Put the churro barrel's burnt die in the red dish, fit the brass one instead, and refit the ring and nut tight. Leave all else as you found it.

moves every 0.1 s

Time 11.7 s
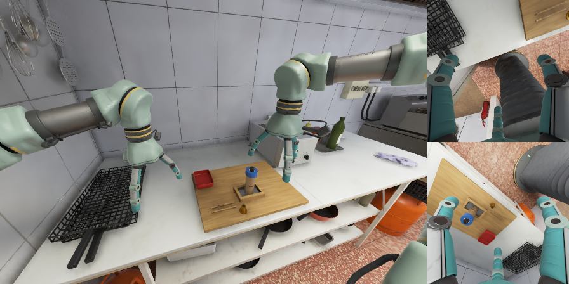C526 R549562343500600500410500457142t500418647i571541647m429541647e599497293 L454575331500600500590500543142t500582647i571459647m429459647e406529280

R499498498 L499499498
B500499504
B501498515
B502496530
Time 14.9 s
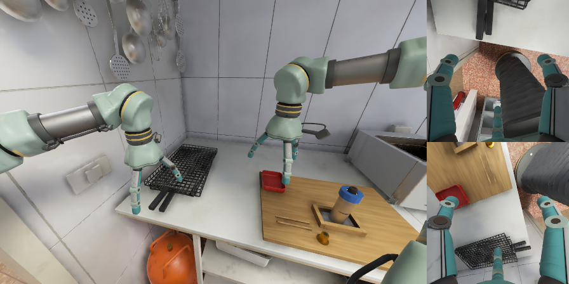C526 R549564343500600500410500457142t500418647i571541647m429541647e599498294 L454577331500600500590500543142t500582647i571459647m429459647e406530281

R499520499e497524502 L499521499e502524501
R499515499e496521501 L499516499e503520500
R499508498
hold
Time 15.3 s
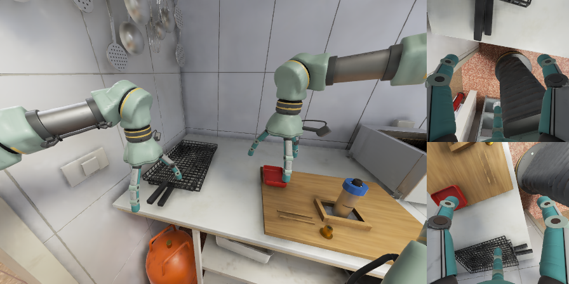C526 R549562343500600500410500457142t500418647i571541647m429541647e599497293 L454575331500600500590500543142t500582647i571459647m429459647e406529280

hold
hold
hold
hold
R508501499500505500500t500508500i493496500m507496500
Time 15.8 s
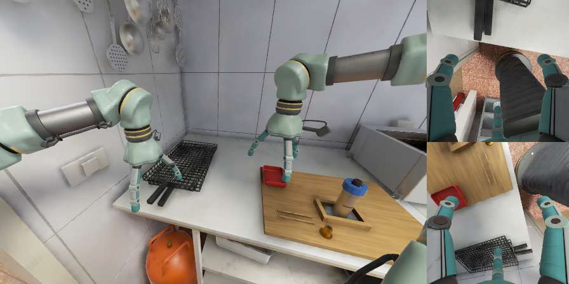C526 R549562343500600500410500457142t500418647i571541647m429541647e599497293 L454575331500600500590500543142t500582647i571459647m429459647e406529280

R519502498500511500500t500512500i490494500m510494500
R536503497500524500500t500511500i491495500m510495500
R550505496500537500500t500508499i491495499m509495499
R559506495500550500500t500506500i491495500m509495500
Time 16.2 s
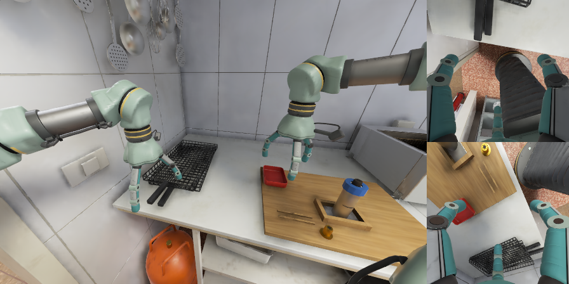C526 R559563343499600500402499480120t500432647i559534647m442534647e605500288 L454576331500600500590500543142t500582647i571459647m429459647e406529280

R562507495500558499500t500505500i491495500m509494500 L500499498
R560507496500563499500t500506500i490494500m510494500
R559507496500565499500t500507500i490494500m510494500e517511479
R559507496500565499500t500508500i490494500m510494500e515510481
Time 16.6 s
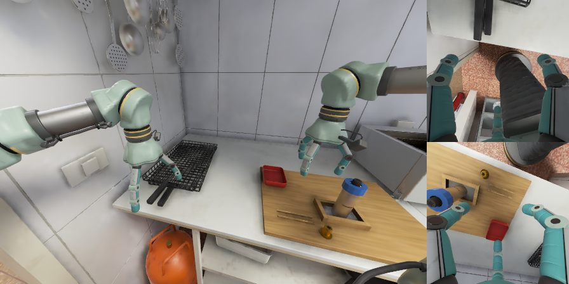C526 R581566342499600500414499552096t500439647i547527647m453527647e613504279 L453575331500600500590500543142t500582647i571459647m429459647e406529281

R561507496500564499500t500508500i490494500m510494500e513509482
R562507496500561499500t500508500i496498500m504498500e510507485
R562507496500555499500t500508500i496498500m504498500e509507488
R554506496500542499500t500508500i497498500
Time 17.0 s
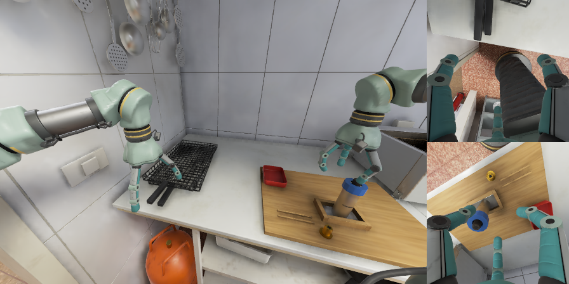C526 R603569341499600500473500596078t500450647i539523647m461522647e618507272 L453575331500600500590500543142t500582647i571459647m429459647e406529281

R544504496500528499500t500502500i495497499m505497499
R531503497500515499500t500511498i484490496m516491496
R519501498t500502500i499499500m501499500
R509500498t500512498i490495498m510494498
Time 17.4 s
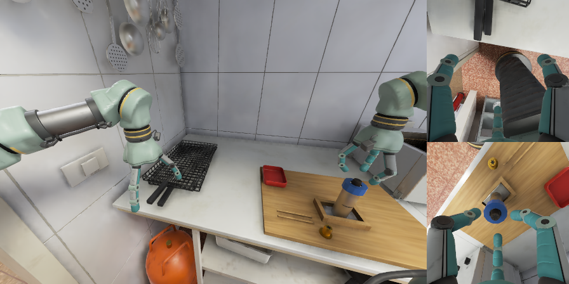C526 R616571340500600500499500600056t500459646i529516645m471517645e619509270 L453575331500600500590500543142t500582647i571459647m429459647e406529281

Rt500499501i507505502m493504502
hold
Rt500496501
hold
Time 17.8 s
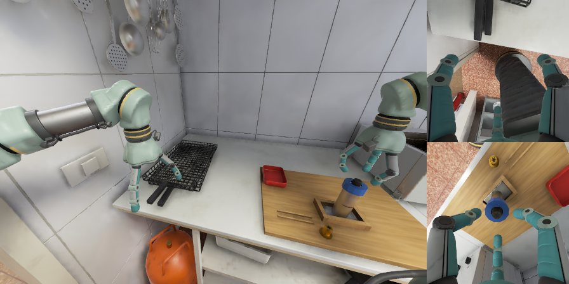C526 R617571340500600500499500600065t500458647i535520647m465520647e620509269 L453575331500600500590500543142t500582647i571459647m429459647e406529280

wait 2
R499498498
R499497497
hold
R499497498
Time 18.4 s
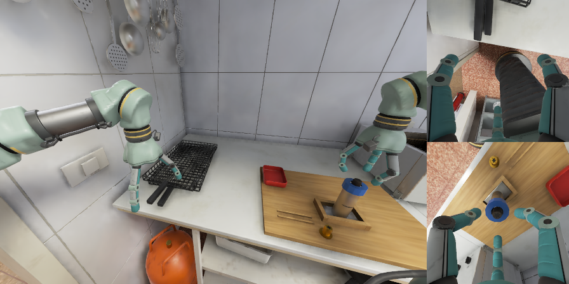C526 R616571340500600500499500600067t500458647i536521647m464520647e620508269 L453575331500600500590500543142t500582647i571459647m429459647e406529281

hold
hold
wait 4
R499508497
R499518496
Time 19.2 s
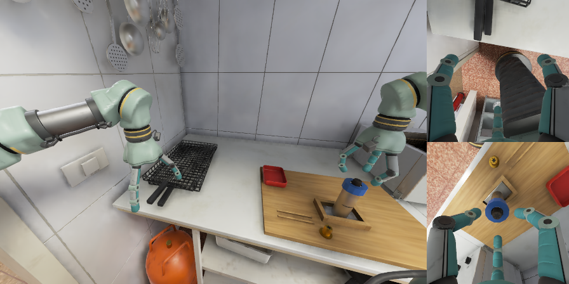C526 R616572340500600500499500600067t500458647i536521647m464520647e620509269 L453575331500600500590500543142t500582647i571459647m429459647e406529281

R499528496
R500532497500499500500t500504500i496497500m504498500
R500527498t500511500i495497500m505497500
R499519498t500505500m505497500
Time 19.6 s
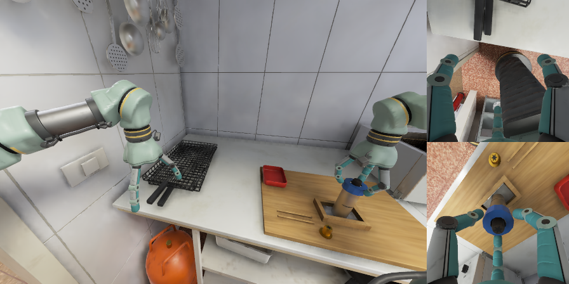C526 R616583339500600500498500600057t500465647i532519647m468518647e623514269 L453575331500600500590500543142t500582647i571459647m429459647e406529281

R499508498t500505500i495497500m505497500
R499502499t500501500i498499500m502499500
Rt500511497i487492496m513493496
Rt500521492i475485488m525486488
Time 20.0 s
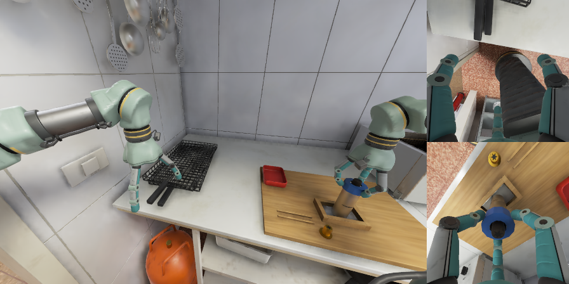C526 R616585340500600500498500600051t500467647i529517647m471517647e624515270 L453575331500600500590500543142t500582647i571459647m429459647e406529281

Rt500527489i469482483m532482483
Rt500524490i472484485m528484485
Ri472484486m528484486
R500499499500499500500t500523491i473484487m527484487
R500499499500493500500i472484486m528484486
R500500499500487500500
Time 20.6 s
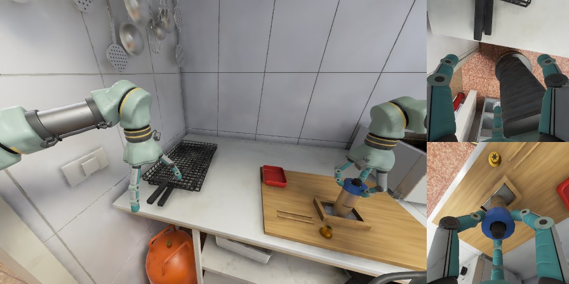C526 R616585340500600500496500600050t500468646i529517646m471516646e624515270 L453575331500600500590500543142t500582647i571459647m429459647e406529281

R500500499500481500500
R500500499501476500500
R500499499500462500500
R500499499500447500500e502504502
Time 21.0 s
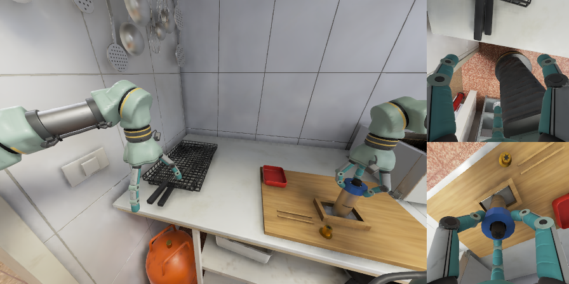C526 R617585340500600500467500594050t500468646i529517646m471516646e624515270 L453575331500600500590500543142t500582647i571459647m429459647e406529281

R500499499500436500500
R499499499500432500500
R499499498500432500500
R499499498500432500500
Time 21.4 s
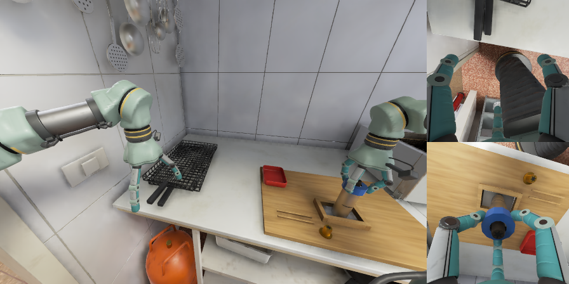C526 R616585340500600500410500543050t500468646i528517646m471516646e624515270 L453576331500600500590500543142t500582647i571459647m429459647e406529281

R499499498500432500500
R499499498500431500500
R499499498500431500500e502505502
R499499498500432500500
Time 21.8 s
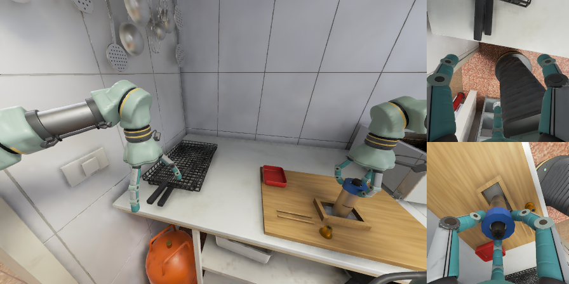C526 R616585340501600500408500462050t500468646i528517646m471516646e624515270 L453576331500600500590500543142t500582647i571459647m429459647e406529281

R499499498500432500500
R500499498500432500500
R500499498499431500500
R500499498499431500500
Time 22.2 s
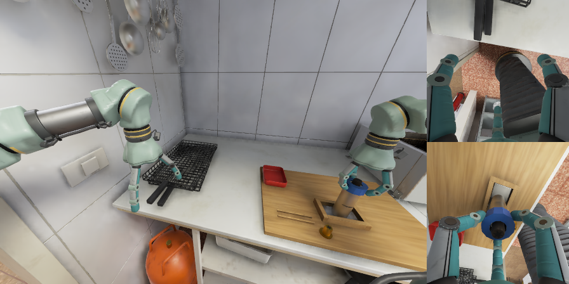C526 R616584340500600500466500406050t500468646i528517646m471516646e624515269 L453575331500600500590500543142t500582647i571459647m429459647e406529280

R500499498500432500500
R500499498500432500500
R500499498500432500500e502504503
R500499498500431500500
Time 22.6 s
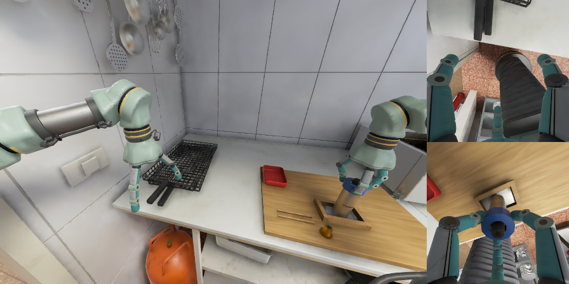C526 R616584340500600500547500412050t500468646i528517646m471516646e624515270 L453575331500600500590500543142t500582647i571459647m429459647e406529280

R500499498500432500500
R500499498500432500500i473483486m529485486
R500499498500432500500
R500499498500431500500
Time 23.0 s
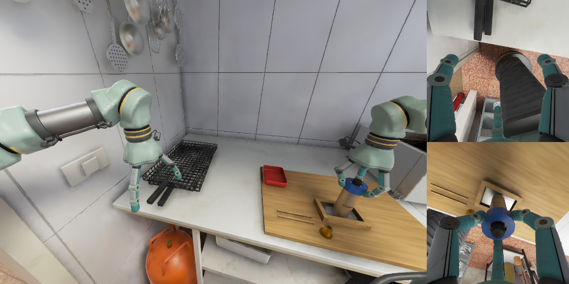C526 R616584339500600500597500475050t500468646i529517646m472516646e624516269 L453575331500600500590500543142t500582647i571459647m429459647e406529281

R500499498500431500500
R500499498500434499500t500518494i479487491m522488491
R500499499500447499500t500506498i492495498m508496498e501503503
R500499499500463500500t500499500i501500500m499500500
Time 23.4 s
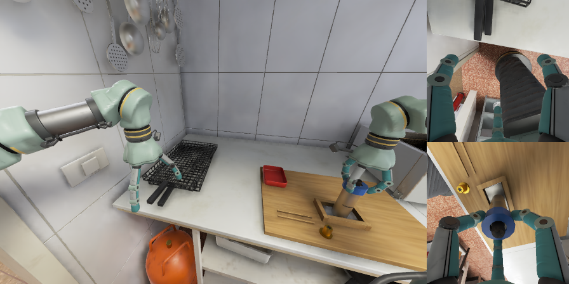C526 R616584339500600500586500551051t500467646i529517646m471517646e624515269 L453575331500600500590500543142t500582647i571459647m429459647e406529281

R500500499500480500500t500498500i501501500m498501500
Rt500497500i502501500m498502500
Rt500497500i503502500m497502500
Rt500495500i504502500m496502500
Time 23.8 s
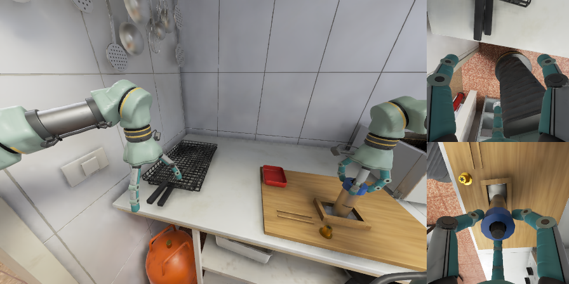C526 R616585340500600500575500566057t500463646i532518646m469518646e624516270 L453575331500600500590500543142t500582647i571459647m429459647e406529281

hold
R499497498500501500500m498501500
R500498498500508500500
R500498498500518500500
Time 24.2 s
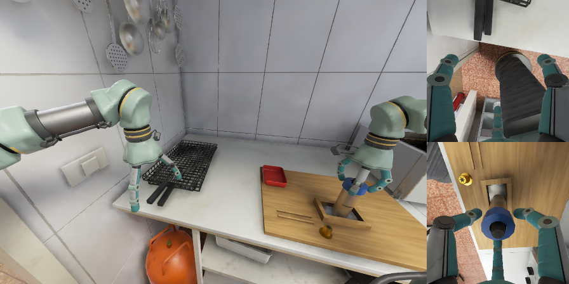C526 R616585339500600500577500564064t500460646i535520646m466520646e624516270 L453575331500600500590500543142t500582647i571459647m429459647e406529281

R500498499500536500500
R499498499501552500500
R499498499501563500500
R499499498500567500500e501502502
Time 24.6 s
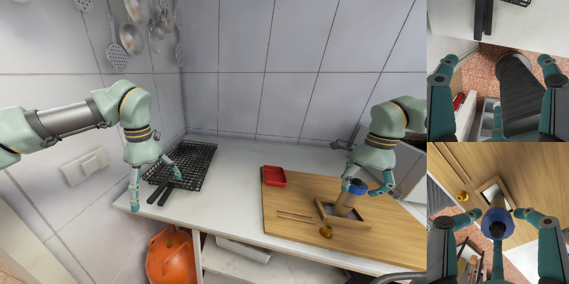C526 R616585340500600500599500514064t500460646i535520646m465520646e624516270 L453575331500600500590500543142t500582647i571459647m429459647e406529280

R500498498500568500500
R500498498500569500500
R500498499500569499500
R499498498500568500500e500502503
